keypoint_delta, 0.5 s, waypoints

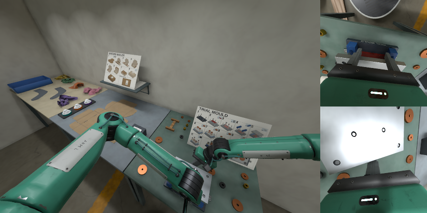R 184 623 291, -44 89 7, -78 -42 45, 0. L 110 621 160, 6 99 13, -87 -1 49, 71. Base. Camera 718, 0 59 81, 100 0 0

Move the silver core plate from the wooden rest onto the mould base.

R496509493497499493497499493 L503507507507500504499500508 B500500500
